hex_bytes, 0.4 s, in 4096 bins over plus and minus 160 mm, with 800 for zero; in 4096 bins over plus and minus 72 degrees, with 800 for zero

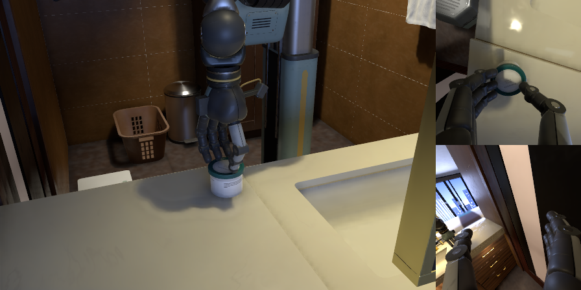R -398 125 1234, -33 7 -94, -91 24 34, 126, tips 0 -75 145, 23 74 147, 0 74 147, -23 74 147. L 2 387 698, 0 100 0, 51 0 -86, 37, tips 0 28 145, 23 -27 146, 0 -26 146, -23 -27 147. Camera 459, -1 46 89, 100 3 0

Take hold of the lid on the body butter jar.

8008037FC8008008000008008008008008008008008008008008008007FD7FC8047F2803CAFAB8800800800800800800800800800800800800
